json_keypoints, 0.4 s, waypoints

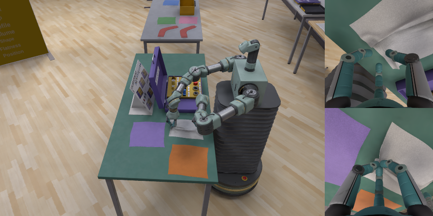R 540 148 34, 4 0 -100, -100 0 -4, 1, tips 0 -6 147, 9 6 147, -6 5 145. L 335 160 49, 0 1 -100, 100 -8 0, 36, tips 0 26 147, 23 -13 147, -23 -13 147. Base. Camera 475 1464 1354, 8 -75 -66, -100 -7 -4
{"right": {"points": [535.3, 148.0, 154.3, 550.1, 147.9, 34.8, 529.6, 147.9, 34.0], "thumb": [0.0, -6.0, 147.0], "index": [9.2, 6.1, 147.2], "middle": [-6.1, 4.8, 144.9]}, "left": {"points": [335.3, 159.3, 168.5, 363.0, 157.7, 48.4, 306.8, 162.3, 48.6], "thumb": [0.0, 26.2, 146.6], "index": [22.6, -12.9, 146.6], "middle": [-22.9, -13.0, 146.6]}, "base": [0.0, 0.0, 0.000]}

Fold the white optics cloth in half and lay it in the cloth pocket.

{"right": {"points": [535.2, 148.1, 154.4, 568.8, 148.0, 35.6, 510.6, 147.8, 33.4], "thumb": [0.0, 23.5, 125.5], "index": [-26.4, -15.1, 114.1], "middle": [23.7, -13.4, 116.3]}, "left": {"points": [333.6, 161.9, 168.7, 360.2, 150.2, 48.8, 308.2, 173.2, 48.6], "thumb": [0.0, 26.1, 146.7], "index": [22.9, -13.0, 146.7], "middle": [-23.3, -13.1, 146.7]}, "base": [0.0, 0.1, 0.000]}
